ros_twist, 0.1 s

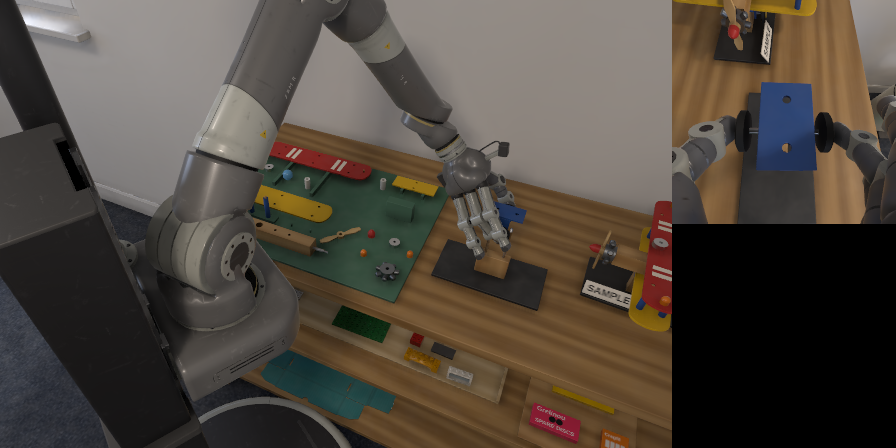R 664 -46 929, 31 -63 -71, -88 -47 4, 86, tips 0 -55 176, 30 95 176, 0 54 178, -30 95 176. Base. Camera -50 -518 1636, 40 63 -67, 84 -55 -2

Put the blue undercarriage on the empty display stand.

twist: {linear: {x: -0.003, y: 0.002, z: -0.066}, angular: {x: 0.00, y: 0.00, z: 0.00}}
gripper: {position: 0.071}
thumb: {thumb_x: 0.000, thumb_y: 0.000, thumb_z: 0.000}
index: {index_x: 0.000, index_y: 0.000, index_z: 0.000}
middle: {middle_x: 0.000, middle_y: 0.000, middle_z: 0.000}
ring: {ring_x: 0.000, ring_y: 0.000, ring_z: 0.000}
cmd_vel: {linear: {x: 0.000, y: 0.000}, angular: {z: 0.00}}
